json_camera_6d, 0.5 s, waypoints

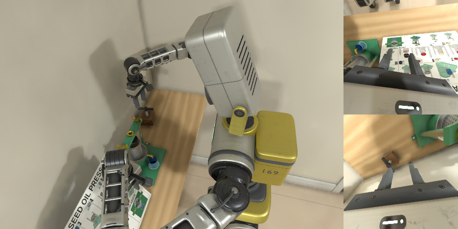R -150 -60 1201, 7 68 73, -45 68 -58, 44. L -139 270 863, 8 67 74, -57 64 -52, 44. Base. Camera 1049, -7 -67 -74
{"right": {"position": [-0.150, -0.060, 1.201], "rotation": [0.892, 0.285, -0.351, -0.446, 0.677, -0.585], "gripper": 0.044}, "left": {"position": [-0.139, 0.270, 0.863], "rotation": [0.821, 0.378, -0.428, -0.566, 0.638, -0.522], "gripper": 0.044}, "base": [0.000, 0.000, 0.000]}

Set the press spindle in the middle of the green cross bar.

{"right": {"position": [-0.142, -0.055, 1.309], "rotation": [0.985, 0.066, -0.156, -0.154, 0.734, -0.661], "gripper": 0.044}, "left": {"position": [-0.139, 0.270, 0.863], "rotation": [0.821, 0.377, -0.428, -0.566, 0.638, -0.523], "gripper": 0.044}, "base": [0.000, 0.000, 0.000]}
